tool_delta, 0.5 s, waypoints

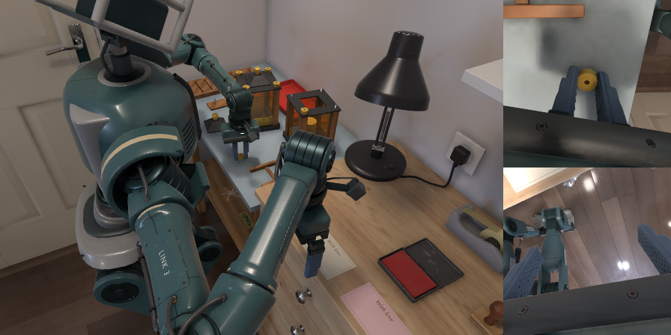R 82 564 425, 0 100 -1, 30 -1 -95, 110. L -36 794 949, 0 100 1, -98 0 -22, 21. Base. Camera 1597, 0 67 75, 100 0 0

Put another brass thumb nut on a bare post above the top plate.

R500500500 L473439422500500445494
